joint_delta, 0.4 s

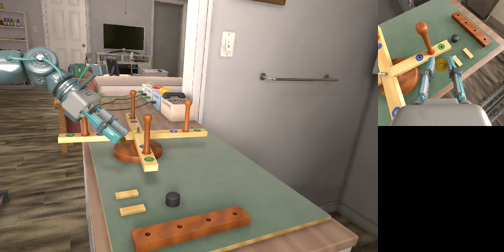R joints -1 92 26 29 -36 -50 -133, 716 -88 132, 67 -44 -61, -55 -84 1, 28. Torso joints 616. Camera 623 -685 353, 40 86 -31, 91 -40 7

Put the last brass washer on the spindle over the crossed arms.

R394530536536442400596472
